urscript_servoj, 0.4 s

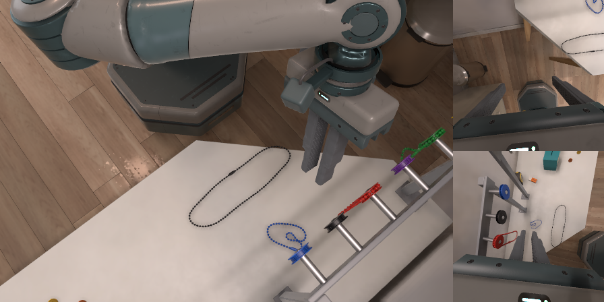R joints 106 21 -84 66 -103 103 -47, 788 -210 329, 28 -23 -93, -96 0 -29, 17. L joints 96 20 -88 96 -84 94 -104, 601 41 169, 0 0 -100, 0 -100 0, 128. Torso joints 645. Camera 834 -409 889, -25 19 -95, 63 78 -1
servoj([1.8443, 0.3717, -1.4712, 1.1571, -1.7957, 1.8010, -0.8124]) # right
rq_move(220) # right
servoj([1.6741, 0.3569, -1.5274, 1.6709, -1.4693, 1.6396, -1.8227]) # left
rq_move(0) # left
set_torso([0.645])

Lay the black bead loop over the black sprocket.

servoj([1.7083, 0.4741, -1.5132, 1.3307, -1.7781, 1.7721, -0.7206]) # right
